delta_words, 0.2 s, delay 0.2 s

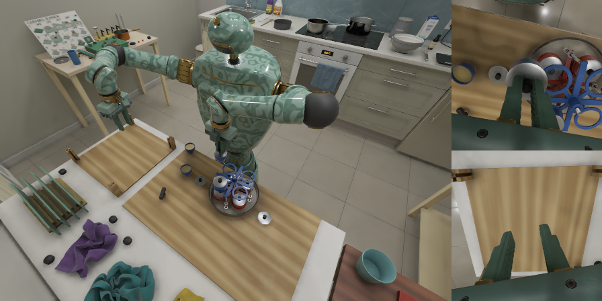R -408 534 632, 0 100 0, -39 0 -92, 32. L -18 585 542, -1 100 -1, 82 0 -58, 12. Base. Camera 773, 0 74 68, 100 0 0

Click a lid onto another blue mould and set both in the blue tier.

R right 0 tipaway 0 L right 74 up 15 near 52 tipaway 0 close 12 B500500500
